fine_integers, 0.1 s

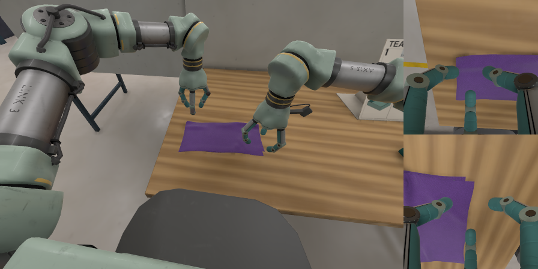R 448 -125 884, 0 0 -100, -95 32 0, 59, tips 0 -38 147, 32 19 146, -32 19 146. L 568 112 892, -4 1 -100, 59 -81 -3, 40, tips 0 28 147, 24 -14 146, -24 -14 146. Base. Head 9 49. Camera 104 11 1277, 65 10 -75, 15 -99 0
44822,-12525,88356,-18250,25547,-43,5899,0,-3821,14655,3216,1856,14619,-3219,1854,14640,56839,11160,89238,-29655,-9676,623,3988,0,2806,14658,2413,-1397,14638,-2393,-1430,14635,0,0,0,1493,8492

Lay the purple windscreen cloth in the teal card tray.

44420,-12541,88526,-17674,25980,-19,6023,0,-3819,14663,3297,1921,14630,-3309,1890,14651,57334,9736,89409,-30302,-8300,-6,3968,0,2816,14657,2374,-1409,14634,-2404,-1437,14630,2,-8,0,1522,8499
